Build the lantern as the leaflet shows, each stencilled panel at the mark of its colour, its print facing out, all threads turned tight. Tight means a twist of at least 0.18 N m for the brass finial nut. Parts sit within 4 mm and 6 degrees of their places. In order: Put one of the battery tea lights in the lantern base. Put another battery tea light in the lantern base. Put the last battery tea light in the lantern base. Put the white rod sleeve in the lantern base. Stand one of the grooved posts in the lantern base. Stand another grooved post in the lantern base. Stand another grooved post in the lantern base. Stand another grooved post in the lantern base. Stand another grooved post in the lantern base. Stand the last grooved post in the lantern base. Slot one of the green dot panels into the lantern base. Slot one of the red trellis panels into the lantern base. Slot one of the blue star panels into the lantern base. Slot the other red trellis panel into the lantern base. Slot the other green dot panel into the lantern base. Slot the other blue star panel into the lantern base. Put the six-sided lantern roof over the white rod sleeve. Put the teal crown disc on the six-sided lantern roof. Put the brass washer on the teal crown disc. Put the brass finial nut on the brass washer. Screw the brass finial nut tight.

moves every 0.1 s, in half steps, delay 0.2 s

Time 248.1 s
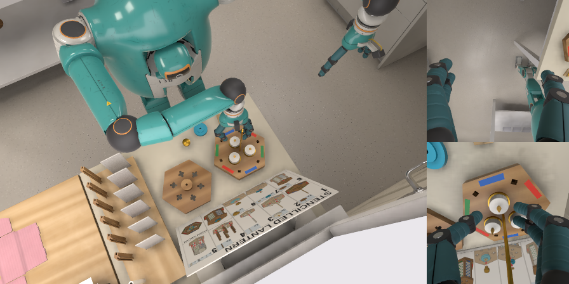C569 R508736345505599485597499524046t500468645i512531647m488531647e439674319 L590697383499600500411500454126t500575645i512426647m488426647e579655455

R423470468500548500500
R438480444501574502500
R453484437501582502500
R461484437501584502500
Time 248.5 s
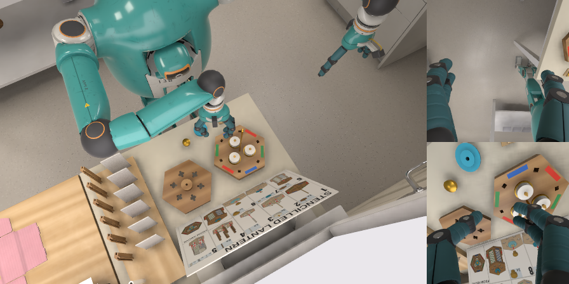C569 R492729339500599484600498492046t500468645i512531647m488531647e426670313 L589697383499600500411500454126t500575645i512426647m488426647e579655455

R466486439501584502500
R471486440500582500500
R474486443500582500500
R474488445498582501500
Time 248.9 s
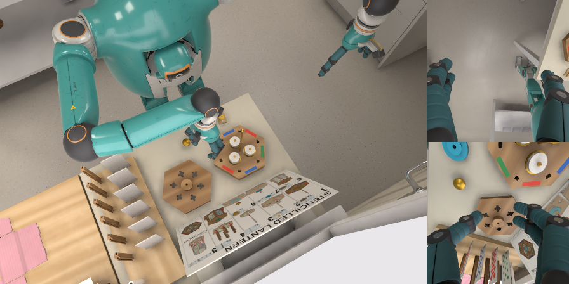C569 R484725325491599488575499434046t500468645i512531647m488531647e418668310 L590697383499600500411500454126t500575645i512426647m488426647e579655455

R475488447498582501500
R475488447500584500500
R475488447500584500500
R476488449500582500500
